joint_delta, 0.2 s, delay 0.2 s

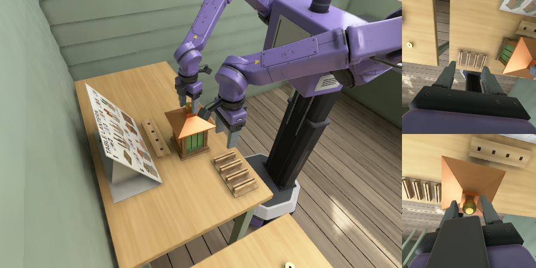R joints 130 -15 28 78 147 61 173, 524 13 227, 0 0 -100, 50 -87 0, 55. L joints 149 39 24 109 -31 -74 -117, 479 267 302, 0 0 -100, 14 -99 0, 60. Torso joints 825. Base. Camera 708 697 806, -23 -66 -72, -95 31 2

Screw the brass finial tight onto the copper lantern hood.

R565567540568449535445525 L502499500502501499502500 B500500500
